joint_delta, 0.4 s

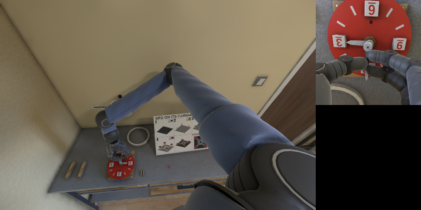R joints 87 22 -111 115 -71 -12 118, 581 -13 69, 0 0 -100, 44 90 0, 0, tips 0 -13 159, 15 9 161, -15 9 160. Torso joints 791. Base. Camera 132 -46 838, 67 -38 -63, -49 -87 0

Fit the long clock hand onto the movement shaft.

R497497500495501498497500t500503498i500497498m500499499 B500500500
